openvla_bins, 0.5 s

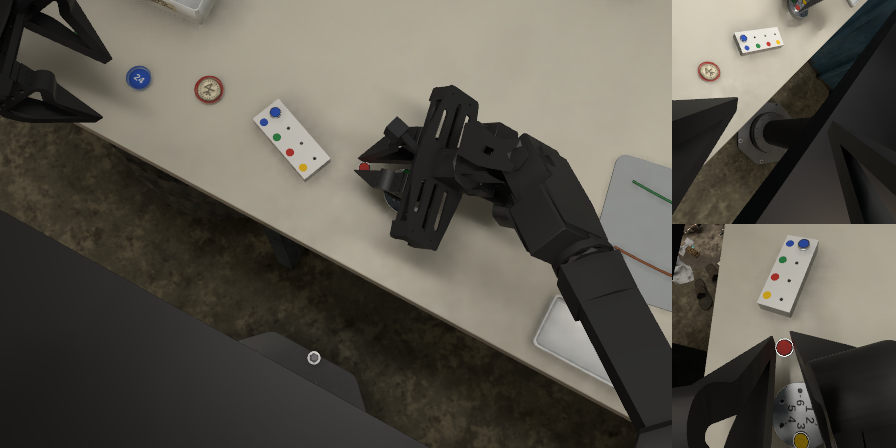R 34 -57 827, -62 -5 78, 29 -94 18, 12. L -214 -122 712, 60 41 69, 3 85 -53, 66. Camera 852, 0 -20 -98

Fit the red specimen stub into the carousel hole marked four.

142 138 126 128 128 127 38 128 128 128 128 128 128 255
